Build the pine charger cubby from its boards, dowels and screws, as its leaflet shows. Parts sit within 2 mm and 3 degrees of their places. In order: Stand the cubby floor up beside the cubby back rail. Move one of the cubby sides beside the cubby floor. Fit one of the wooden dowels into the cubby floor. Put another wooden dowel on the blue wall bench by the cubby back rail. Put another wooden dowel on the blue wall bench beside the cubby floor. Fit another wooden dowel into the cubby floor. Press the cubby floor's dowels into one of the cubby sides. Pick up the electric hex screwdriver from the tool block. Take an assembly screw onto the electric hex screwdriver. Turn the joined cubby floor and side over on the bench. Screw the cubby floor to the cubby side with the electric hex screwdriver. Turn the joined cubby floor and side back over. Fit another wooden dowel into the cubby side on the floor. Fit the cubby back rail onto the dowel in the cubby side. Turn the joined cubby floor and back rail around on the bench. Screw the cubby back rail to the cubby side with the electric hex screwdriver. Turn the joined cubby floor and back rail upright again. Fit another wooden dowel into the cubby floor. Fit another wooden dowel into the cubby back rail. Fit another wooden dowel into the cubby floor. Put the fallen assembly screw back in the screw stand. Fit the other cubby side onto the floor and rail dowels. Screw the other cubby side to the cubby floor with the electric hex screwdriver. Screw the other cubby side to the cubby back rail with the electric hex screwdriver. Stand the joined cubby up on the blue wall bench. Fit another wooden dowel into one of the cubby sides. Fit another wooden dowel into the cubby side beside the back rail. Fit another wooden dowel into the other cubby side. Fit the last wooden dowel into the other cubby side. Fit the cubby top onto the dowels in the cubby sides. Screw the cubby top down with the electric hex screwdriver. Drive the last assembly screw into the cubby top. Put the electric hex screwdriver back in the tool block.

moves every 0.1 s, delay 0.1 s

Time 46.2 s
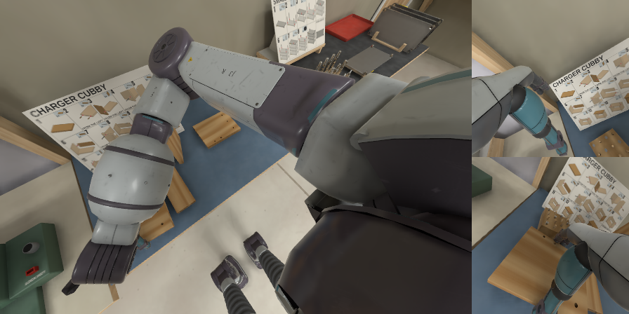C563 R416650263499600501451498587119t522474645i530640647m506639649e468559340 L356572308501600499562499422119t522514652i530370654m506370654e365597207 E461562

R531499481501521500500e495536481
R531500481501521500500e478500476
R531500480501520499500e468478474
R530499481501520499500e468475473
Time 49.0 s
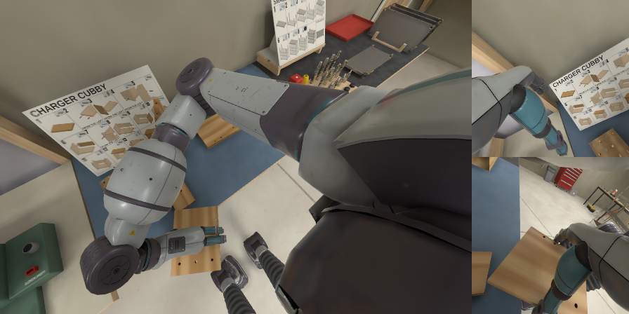C563 R467648252503600505600496506119t521474645i530639648m506639649e477576341 L356572307501600499562499422119t522514652i530370654m506370654e365597207 E461562

R509499507500519500500t499515505i499476507m500491502
R508499507500520500500
R509499507500520500500
R509500507500520500500
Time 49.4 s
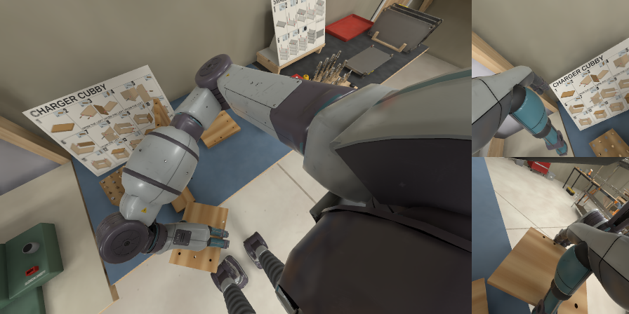C563 R471648255504600504597497478119t521473645i530639648m506638649e489578349 L356572308501600499562499422119t522514652i530370654m506370654e365597207 E461562

R509499507499520500500t499515504i499479506
R509499507499520500500
R508499508500520500500t499514504m500492502e540510514
R508499508500520500500i499479506
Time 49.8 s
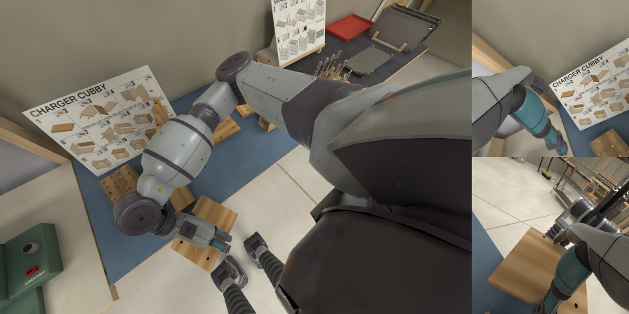C563 R475648257505600503587497451119t522474645i530639648m506639649e502579356 L356572307501600499562499422119t522514652i530370654m506370654e365597207 E461562

R509500508500520500500t498513504
R508499508500520501500
R508499509500519501500
R508499509500519501500
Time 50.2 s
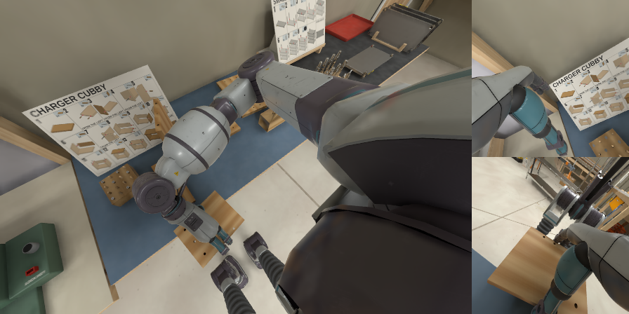C563 R478648261505600502569498428119t522474645i530639648m506639649e519582360 L356572307501600499562499422119t522514652i530370654m506370654e365597207 E461562

R507499510500520500500
R507499510500520500500
R506499511500520500500
R506499511499520501500
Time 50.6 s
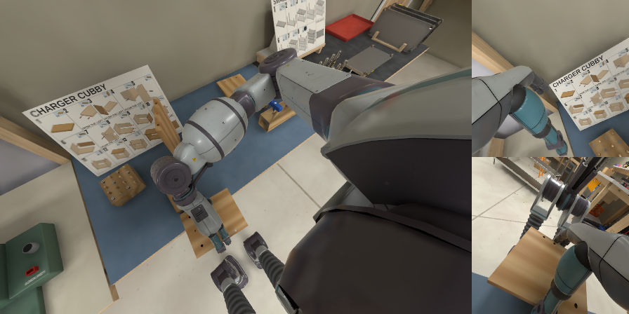C563 R482648265506600502547499411119t522474645i530639648m506639649e535581364 L356572307501600499562499422119t522514652i530370654m506370654e365597207 E461562

R505499511500520501500
R506500512500520501500e541493503
R505499512500519501500e540492502
R504499514500520501500e541492500
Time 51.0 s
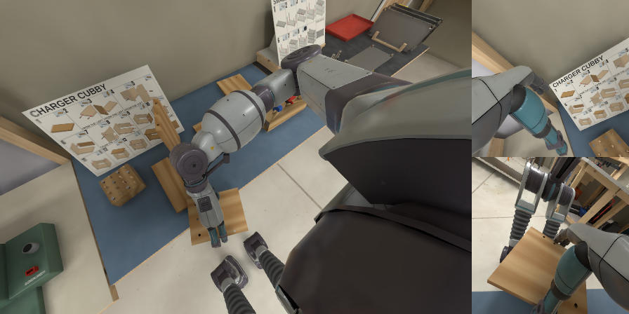C563 R484648269505600501519500402119t522474645i530639648m506639649e552580366 L356572307501600499562499422119t522514652i530370654m506370654e365597207 E461562

R503499515500520500500e540492499
R503500515500520500500e539492497
R501499517500519501500e538491496
R499499519500520501500e537491496
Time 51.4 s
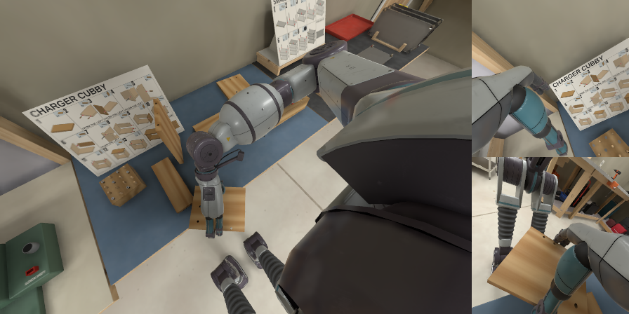C563 R485648275505600500491500400119t522474645i530639648m506639649e568577365 L356572308501600499562499422119t522514652i530370654m506370654e365597207 E461562

R498499521500520501500e535491496
R496500523500520501500e532490495
R494499526500520501500
R492499528500520501500
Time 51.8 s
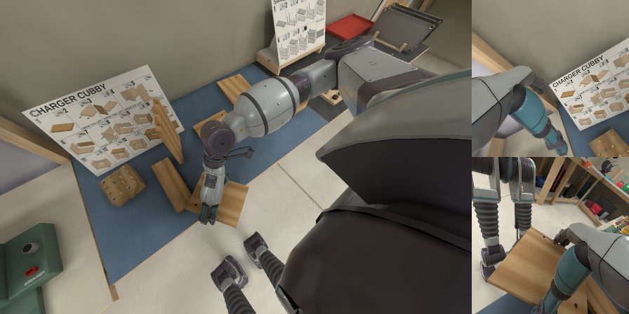C563 R484648284504600498463500407119t522474645i530639648m506639649e582573363 L356572307501600499562499422119t522514652i530370654m506370654e365597207 E461562

R490499530501520501500
R489499532501520501500
R488499533500519501500
R489500532500519500500e515491497
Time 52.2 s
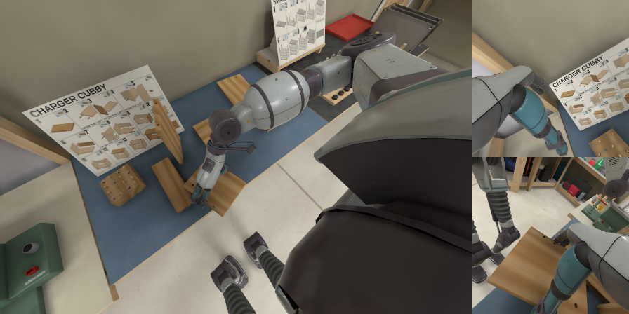C563 R480648297503600498438501421119t522474645i530639648m506639649e592569361 L356572307501600499562499422119t522514652i530370654m506370654e365597207 E461562

R488499532501520501500e513492497
R489500531501519501500e512493497
R492509524500515501500
R495516516501510500500
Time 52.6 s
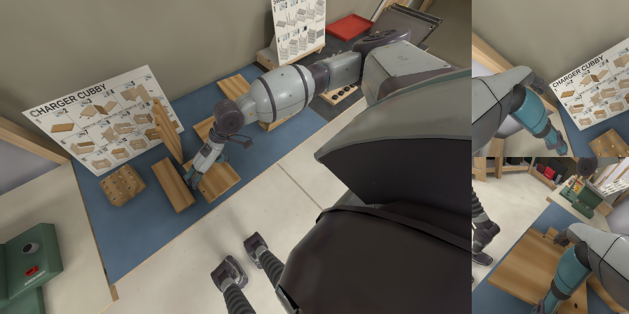C563 R476649310502600498419501441119t522474645i530639648m506639649e597567359 L356572307501600499562499422119t522514652i530370654m506370654e365597207 E461562

R498514507501505500500t498512503m501492501
hold
hold
R500499499
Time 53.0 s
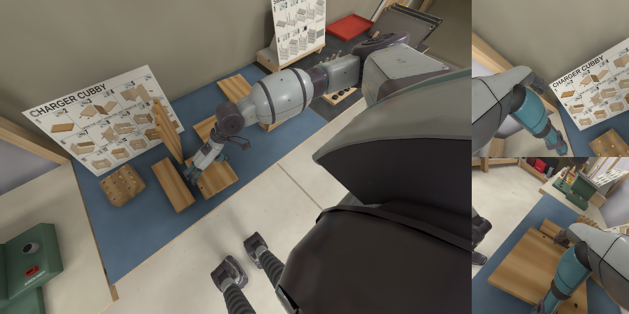C563 R475653313502600498416501447119t522474645i530640648m506639649e598568358 L356572307501600499562499422119t522514652i530370654m506370654e365597207 E461562

R500501500t497513504i499476507m501491502
R500507500500500501500
R500514500
R501514499
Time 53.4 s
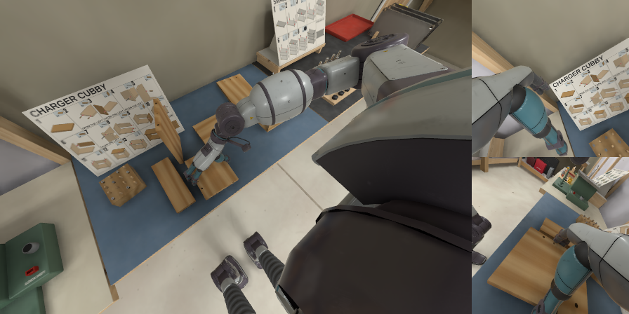C563 R475655313502600498416500446119t521474645i530639648m507639649e598569358 L356572307501600499562499422119t522514652i530370654m506370654e365597207 E461562

R500510500
R500505500t499512504i499478506
hold
hold
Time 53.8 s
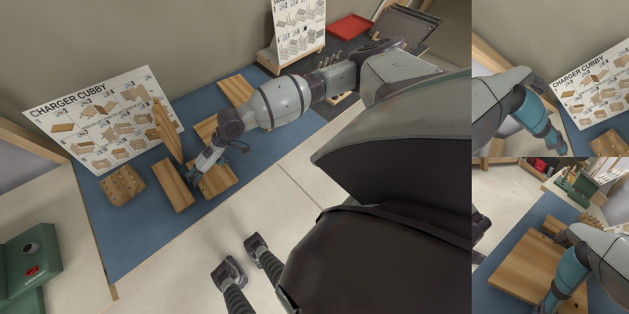C563 R475659313502600498416500446119t521474645i531639648m507639649e598571358 L356572307501600499562499422119t522514652i530370654m506370654e365597207 E461562

hold
R500500500
R500502500i498479506m500492502
hold
Rt499512503
Ri499480505
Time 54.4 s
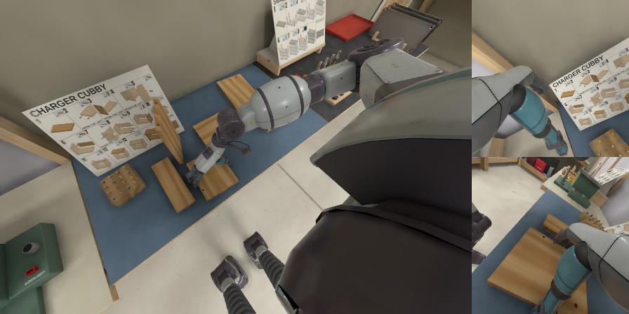C563 R475660313502600498416500446119t521473645i530639648m507639650e598571358 L356572307501600499562499422119t522514652i530370654m506370654e365597207 E461562

hold
hold
R500501500i499477506
R500502500t498513504i499476507m500491502
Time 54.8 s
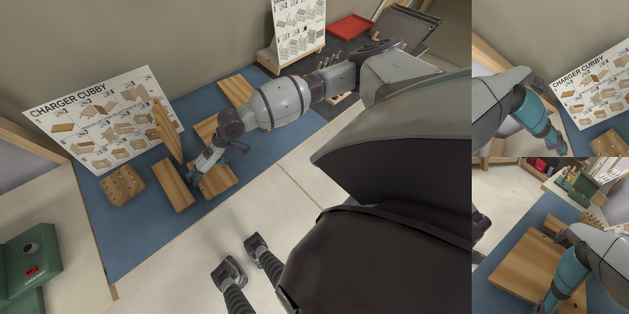C563 R475660313501600498416500446119t522474645i530640648m507639650e598571358 L356572307501600499562499422119t522514652i530370654m506370654e365597207 E461562

Ri499475507
Rm500490502
Ri499477507
hold
R500501500t501511504i499483505m500493501
Rt499503501i500494502m500498500
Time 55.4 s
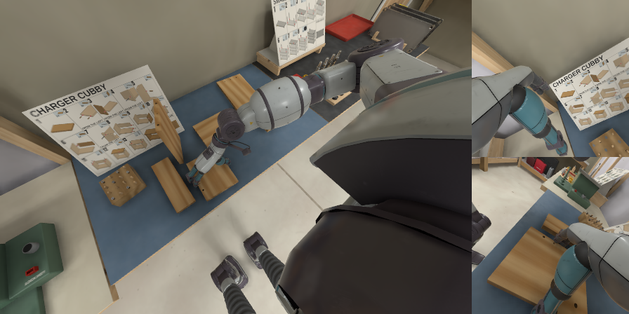C563 R475660313501600498416500446119t523473645i530640648m507639649e598571358 L356572307501600499562499422119t522514652i530370654m506370654e365597207 E461562

Rt500500499i500500499m500501500
Rt498499500m500501500
Rt498499499i500500499m500501500
Rt499499499m500501499
Rt500498498i500502498m500503497
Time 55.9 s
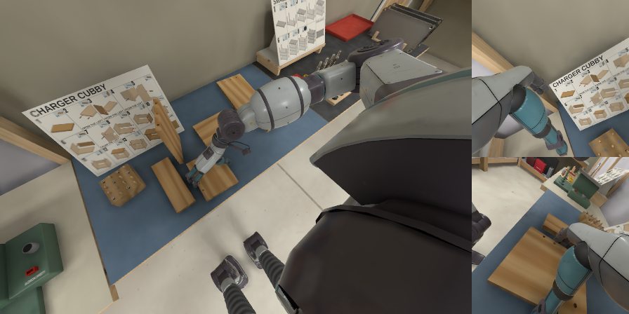C563 R475660313501600498416500446119t522471644i530642646m506641649e598572358 L356572307501600499562499422119t522514652i530370654m506370654e365597207 E461562

Rt499494496i500507495m500509493
R500500500500500500500t497490492i500512491m500511491
Rt500491491i499512490m499511490
Rt501496495i499507494
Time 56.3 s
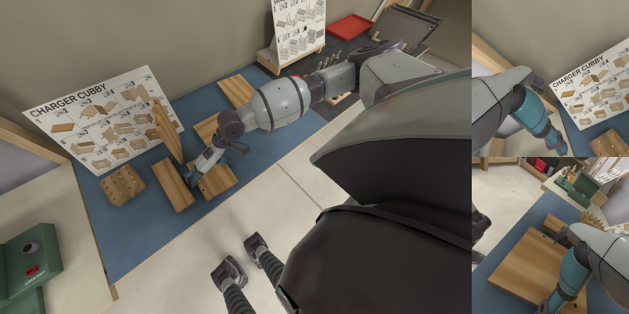C563 R475661313501600498416500446119t520462638i530650639m506650641e598572358 L356572307501600499562499422119t522514652i530370654m506370654e365597207 E461562

Rt502500498
hold
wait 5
R500499500
R500490500
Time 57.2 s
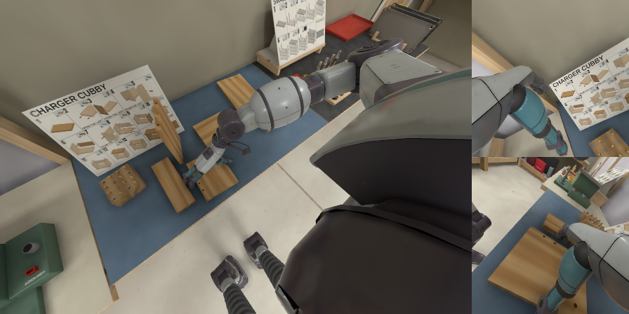C563 R475661313501600498416500446119t522461634i530655635m506655636e598572358 L356572307501600499562499422119t522514652i530370654m506370654e365597207 E461562

R500481500e501489503
R499475500
R499477500
R500485500
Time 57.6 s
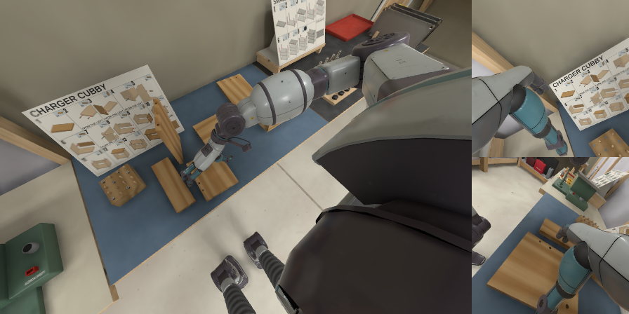C563 R475653313501600499415500447119t522461634i530655635m506655636e598568358 L356572307501600499562499422119t522514652i530370654m506370654e365597207 E461562

hold
hold
R500500500500499500500
hold
hold
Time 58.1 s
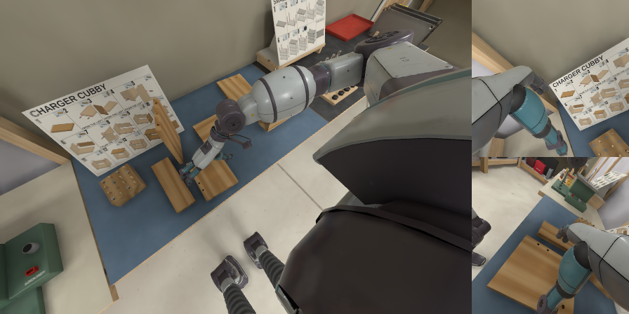C563 R475650313501600498416500446119t522461634i530655635m506655636e599567358 L356572307501600499562499422119t522514652i530370654m506370654e365597207 E461562

hold
Li499500500m500508500
Li496500500m500532494
Li493500499m501562471
Li493500499m502564445
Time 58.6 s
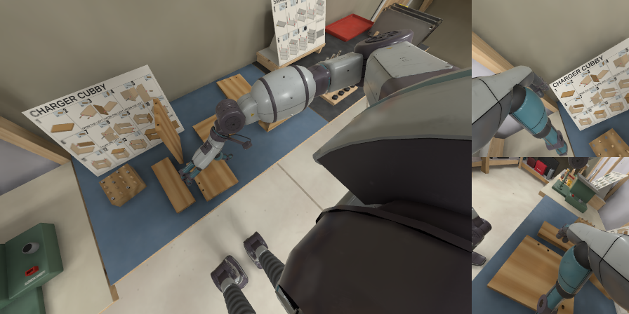C563 R475650313501600498416500446119t522461634i530655635m506655636e599567359 L356572307501600499562499422112t522514652i527371654m506391652e365597207 E461562

Lm502540451
Lm502514472
Lm501503491
Lm501501493
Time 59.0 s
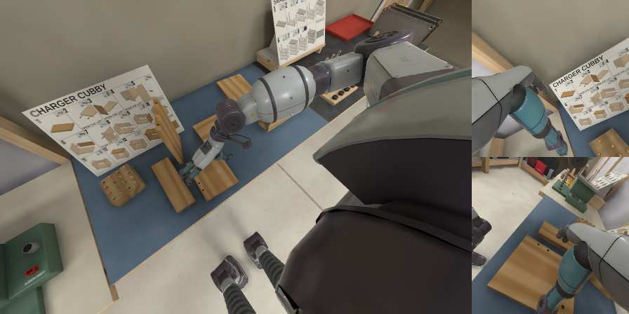C563 R475650313501600498416500446119t522461634i530655635m506655636e599567359 L356572307501600499562499422086t522514652i522371653m508445599e365597207 E461562

hold
R500494500 Lm500500497
R500484500
R500484500
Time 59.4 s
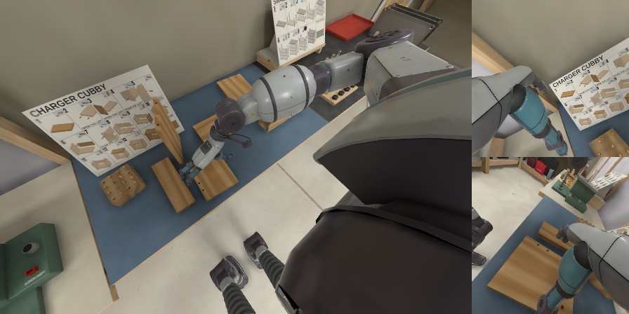C563 R475649313501600498416500446119t522461634i530655635m506655636e599567359 L356572307501600499562499422085t522514652i522371653m509445593e365597207 E461562

R500492500
R500499500
hold
hold
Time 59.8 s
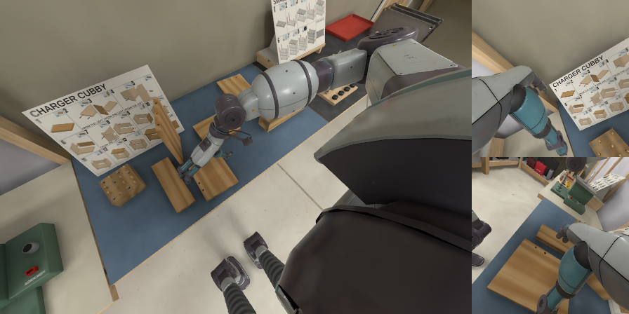C563 R475645313501600498416500446119t522461634i530655635m506655636e600565359 L356572307501600499562499422085t522514652i522371653m509445593e365597207 E461562

B499499500
B495494499
B488487498
B480479497
B474472496
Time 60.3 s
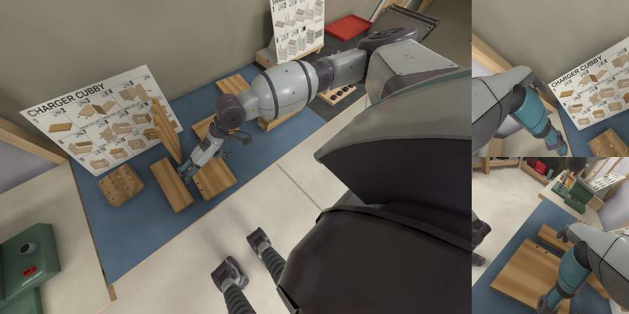C563 R475645313502600498416501446119t522461634i530655635m506655636e601565359 L356572307501600499562499422085t522514652i522371653m509445593e366597207 E461562

B470467496
B469466495
B469467495
B472469495
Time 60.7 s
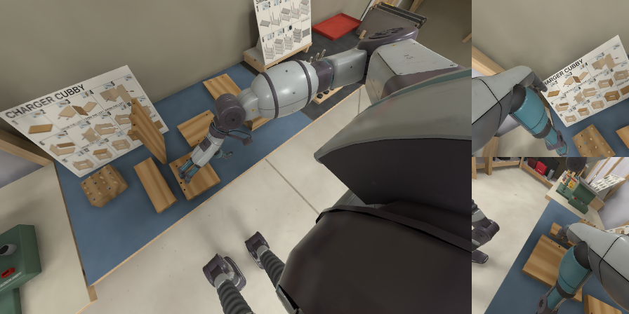C563 R475645313501600498416500446119t522461634i530655635m506655636e599565359 L356571307501600499562499422085t522514652i522371653m509445593e364597207 E461562

B476473497
B482480498
B488488498
hold
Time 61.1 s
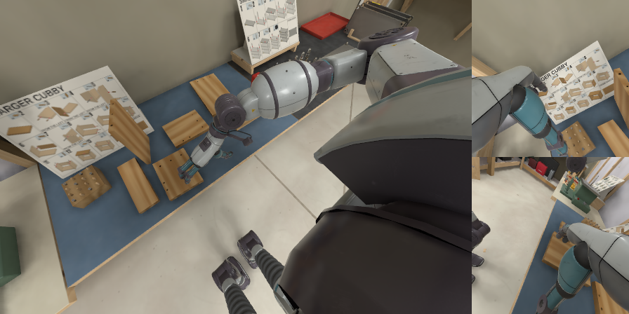C563 R474645313501600498416500446119t522461634i530655635m506655636e599565359 L356571307500600499562499422085t522514652i522371653m509445593e364597207 E461562

hold
hold
hold
hold
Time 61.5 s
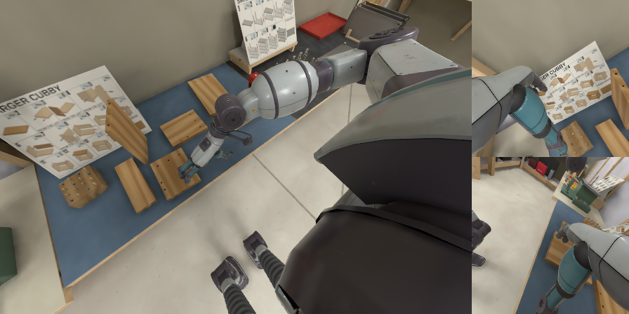C563 R475645313501600498416500446119t522461634i530655635m506655636e600565359 L356572307501600499562499422085t522514652i522371653m509445593e365597207 E461562

hold
hold
hold
hold
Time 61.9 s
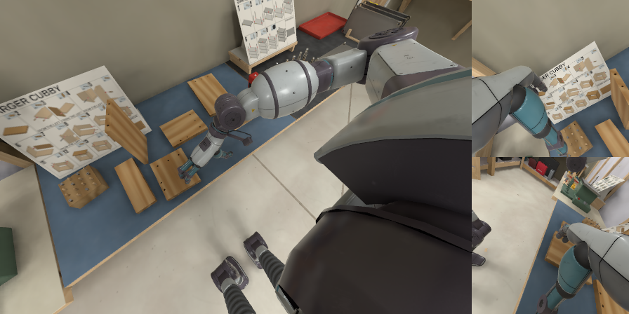C563 R475645313501600498416500446119t522461634i530655635m506655636e599565359 L356571307500600499562499422085t522514652i522371653m509445593e364597207 E461562

hold
hold
E505498
E525490
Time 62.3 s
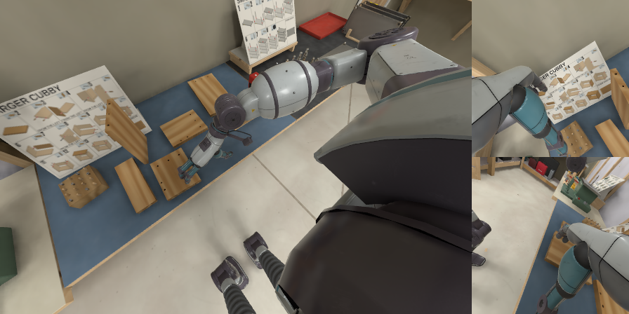C563 R475645313501600498416500446119t522461634i530655635m506655636e600565359 L356572307501600499562499422085t522514652i522371653m509445593e365597207 E461562

E557478
E592465
E617455
E626452
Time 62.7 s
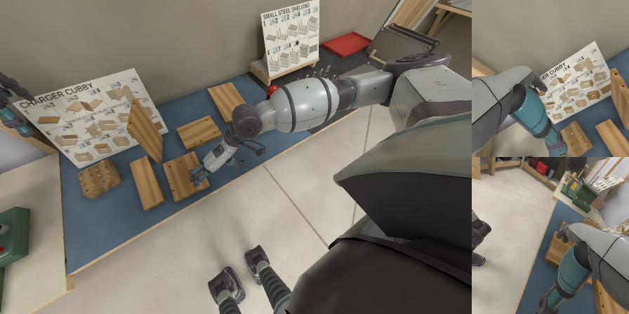C559 R489647314501600498408500461119t522461634i530655635m506655636e620566338 L371573330500600499547499412085t522514652i522371653m509445593e362598230 E471559

E617455
E591465
hold
hold
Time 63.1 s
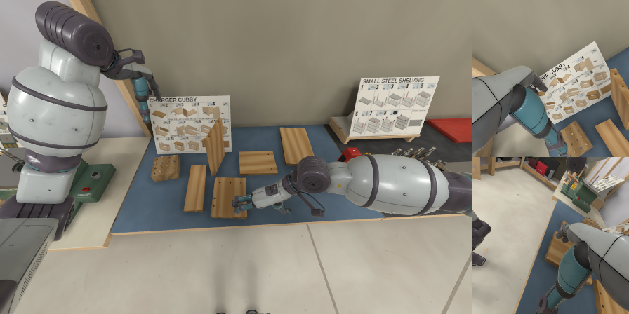C548 R529650307500600498400500509119t522461634i530655635m506655636e656570266 L433577376500600499500499400085t522514652i522371653m509445593e377602292 E499548

hold
hold
hold
hold
hold
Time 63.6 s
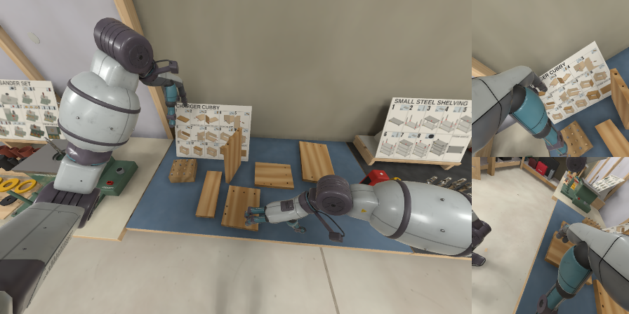C546 R536651303500600498402500518119t522461634i530655635m506655636e659571251 L446577381500600499491499400085t522514652i522371653m509445593e383602302 E505546

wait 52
R499489509504501506500t500501501i500498502m500499501
R499479518509502513500t500503506i500495505m500496505
R500473522511503516500t500508507i500491507m500493507
R499474522511503517500t500510508i500489509m500490509
